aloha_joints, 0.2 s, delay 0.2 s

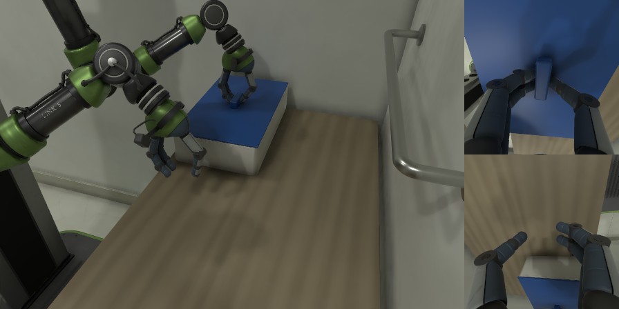R joints -44 8 110 -34 -80 -138, 482 64 132, 17 1 -99, -98 5 -17, 46, tips 0 -32 145, 12 31 147, -12 31 146. L joints 33 6 113 20 -86 152, 473 437 118, -4 -1 -100, 100 2 -4, 15, tips 0 17 144, 12 -15 146, -12 -15 146. Torso joints 560. Base. Camera 774 -431 574, -28 76 -58, 94 34 -1
[0.580, 0.102, 1.970, 0.340, -1.497, 2.658, 0.12, 0.000, 0.017, 0.144, 0.012, -0.015, 0.146, -0.012, -0.015, 0.146, -0.774, 0.134, 1.915, -0.597, -1.399, -2.410, 0.37, 0.000, -0.032, 0.145, 0.012, 0.031, 0.147, -0.012, 0.031, 0.146, 0.560, 0.000, 0.000, 0.000]

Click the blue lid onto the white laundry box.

[0.579, 0.094, 1.964, 0.340, -1.484, 2.655, 0.00, 0.000, -0.014, 0.126, 0.012, 0.012, 0.132, -0.012, 0.012, 0.133, -0.774, 0.135, 1.916, -0.597, -1.400, -2.410, 0.37, 0.000, -0.032, 0.145, 0.012, 0.031, 0.147, -0.012, 0.031, 0.146, 0.560, 0.000, 0.000, 0.000]
